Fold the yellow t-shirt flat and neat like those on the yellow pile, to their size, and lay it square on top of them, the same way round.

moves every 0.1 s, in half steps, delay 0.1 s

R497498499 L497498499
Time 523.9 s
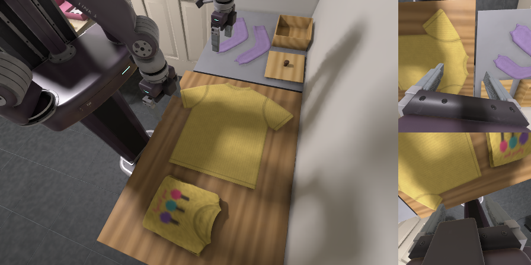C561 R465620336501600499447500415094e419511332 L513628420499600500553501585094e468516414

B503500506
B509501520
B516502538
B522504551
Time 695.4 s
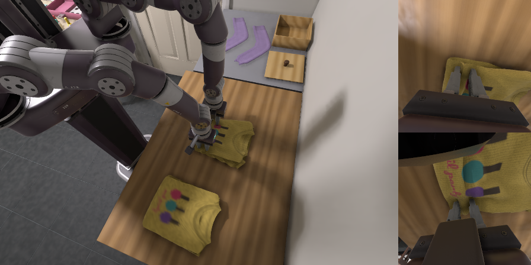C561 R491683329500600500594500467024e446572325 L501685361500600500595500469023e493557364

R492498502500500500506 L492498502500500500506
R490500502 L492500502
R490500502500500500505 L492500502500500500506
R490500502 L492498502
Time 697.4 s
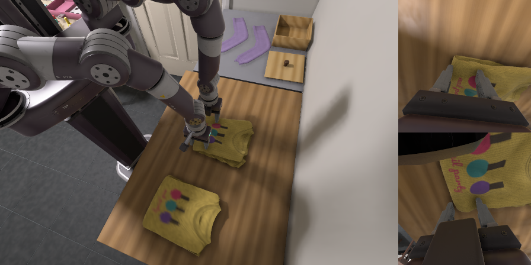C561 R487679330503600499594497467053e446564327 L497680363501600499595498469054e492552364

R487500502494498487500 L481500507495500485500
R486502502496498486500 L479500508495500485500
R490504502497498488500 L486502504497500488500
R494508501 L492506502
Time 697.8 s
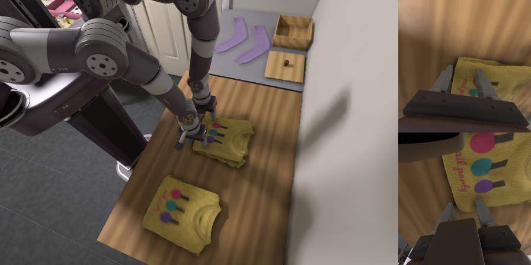C561 R485680330511599496594488469053e446561328 L494681364511599496594489469054e492553364

R497516499 L496516500499500498500
R499520498 L499520498
R499512498 L499514498
R496504500
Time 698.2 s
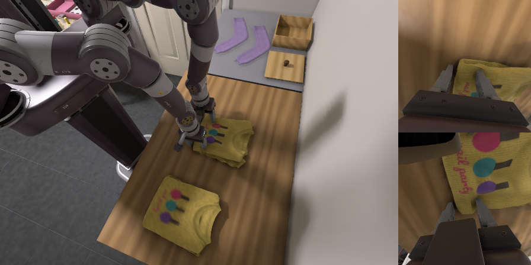C561 R485683330512599496594487469053e446564329 L494684364512599495594487469054e492557364

hold
hold
hold
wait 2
R499504498 L498502501
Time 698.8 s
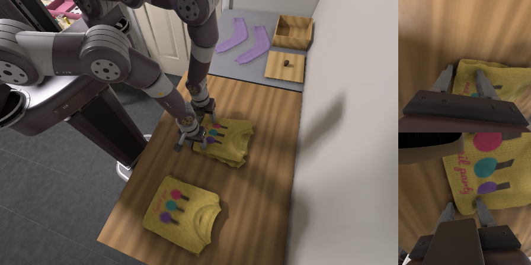C561 R485683330512599496594487469053e446565329 L493685364512599495594487469054e492557364

R500506500502502499500 L498508501
hold
R496500500 L497504499
hold
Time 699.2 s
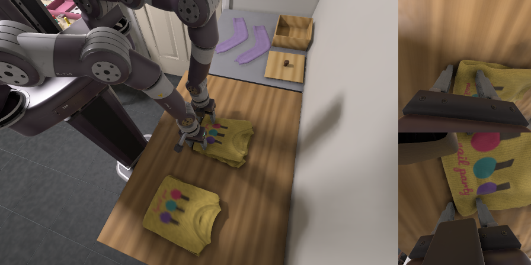C561 R485684330513599496594487468053e446565329 L493686364512599495594487469054e492559364

R497502499500500500495 L499500498502500499494
R501502497499500498500 L502498499501500497500
R503502496498500496494 L502498499498500496494
R504500498498500496500 L504500498498500496500
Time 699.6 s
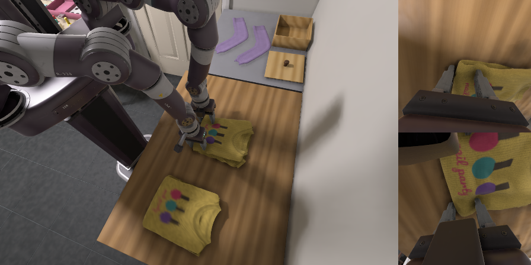C561 R486684330514599496594485468042e446566329 L494686364514599495594485469042e492559364

R504500498498500496494 L505500497498500496494
R503500496498500496500 L505498496
R503500496498500496494 L505500496498500496494
R505500497498500496500 L507500497500500496500
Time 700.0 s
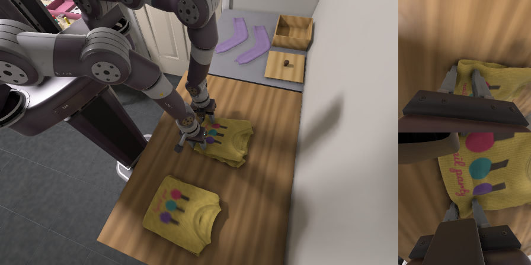C561 R487684330516598495593483468030e445566329 L495686363516599494594483469030e492559364

R505502497498500496493 L505500497500500496494
R505500497497500495500 L505500497497500495500
R504500498497500495494 L504500498497500495493
R505500497497500495500 L505500497497500495500
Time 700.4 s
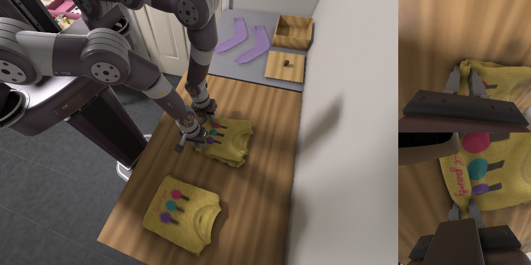C561 R488684329520598493593479469019e445566329 L497686363520598493593479469019e492560364

R505500496497500495493 L505500497497500495493
R505500497497500495500 L505500497499500494500
R504500498497500495494 L505500496499500494492
L503500496
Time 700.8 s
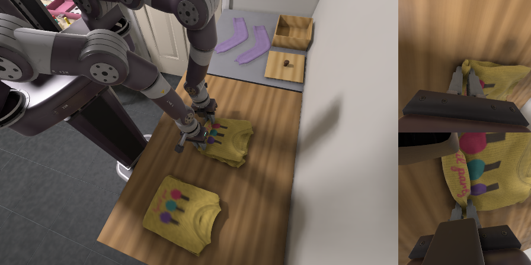C561 R490684329524597491592475469011e443567330 L498686363524597492592475470012e492560363

R501502497499500498495 L501500497499500498494
R501502497500500500495 L502502499500500500494
R499500498500500500495 L499502498500500500494
L497502499500500500495
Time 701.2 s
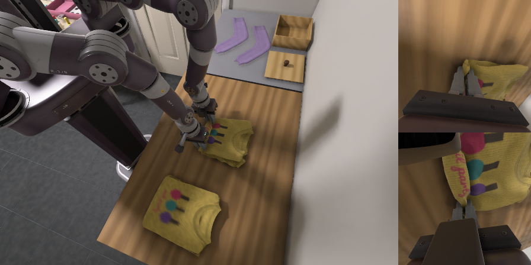C561 R490684329524597491592474469010e443567329 L499685362525597492592474470010e492560363

R500502500 L496504500500500500495
hold
R497502499 L497502499
L497502499
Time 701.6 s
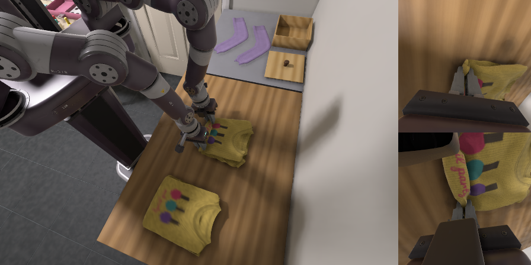C561 R490684329524597491591474469009e443567329 L499685362525596491592473470010e492560363

hold
hold
R499488498 L497490499
R499476498 L497476499499502498500
R502464499 L499466498498502496500
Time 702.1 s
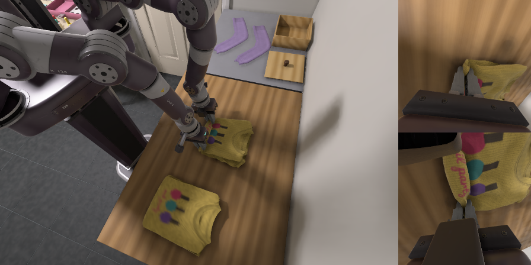C561 R490683329524597491592474469009e443567329 L499684362525596491592473470010e492559363

R500458500500498500500 L500460500498500496500
R502454499 L502456499497500495500
R503452496 L505452496497500495500
R506450495 L506450495497500495500
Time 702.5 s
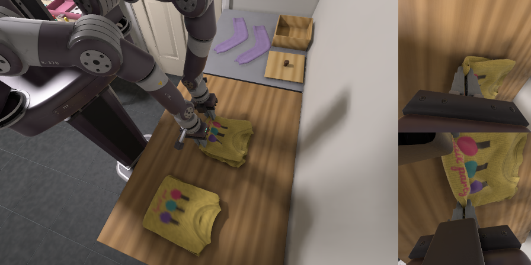C561 R491675328525597492592474470009e443559329 L499677362528596490591470470010e491552364

R508448494 L508448494499500494500
R510444493 L511446495499500494500
R514444493 L514444493497500495500
R518444491501500502500 L519442489497500495500
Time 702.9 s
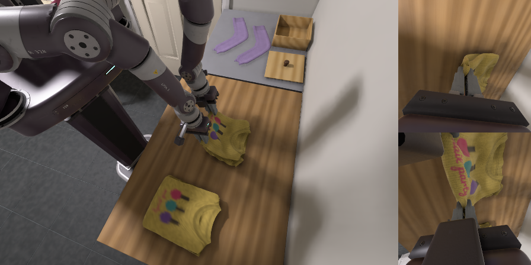C561 R493664327525597492592474470009e443549328 L502666361532594489589466470010e489541365

R522442490 L523442487497500493500
R523442487501500502500 L523444487497500493500
R522444485 L522444485499500494500
R519442484 L519444484499500494500
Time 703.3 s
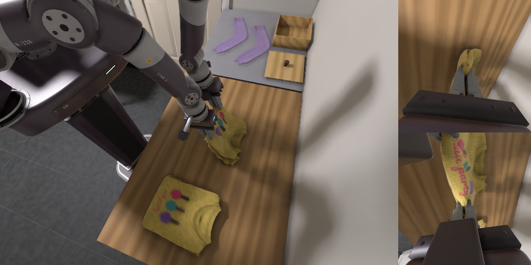C561 R498652325523597492592475470009e443541326 L507654359536592486588462471010e485530366

R518442482502500499500 L519444480499500494500
R516444477503500501500 L517444474497502495500
R513446472503502501500 L512446470498502496500
R510450469504502498500 L511450468500502496500
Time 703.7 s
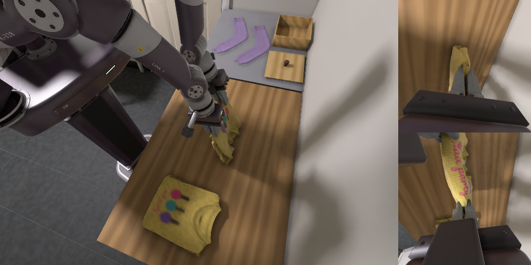C561 R502640321523597493592476470009e441534323 L512642355540591486586458471010e479520367

R507456468504502498500 L507456468500502496500
R502464466 L502464466
R498470468501500497500 L497472466498500496500
R493476466503500496500 L494476465
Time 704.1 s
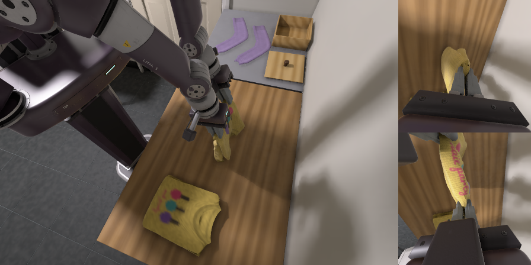C561 R504631314523597495592476468009e439528318 L514633348541590485585456470010e473513365

R490478465 L492478464498502496500
R488484466501502497500 L488482466
R488486470 L488488470
R491492482 L491492482
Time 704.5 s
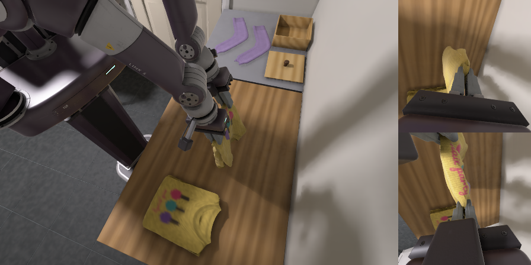C561 R503627307525597496591475467009e437525313 L513629340543589484584454470010e469510362

R495496494
hold
hold
L498498501
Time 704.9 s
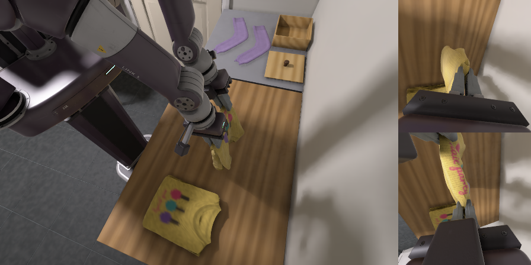C561 R502626305525597496591475467009e436523312 L512628338543589484584454470010e468510361

hold
hold
hold
hold
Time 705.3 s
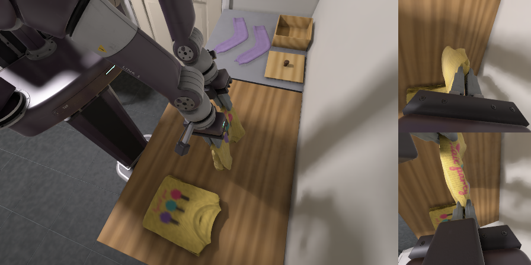C561 R502626305525597496591475467009e436523312 L512628338543589484584454470010e468510361

hold
hold
hold
hold
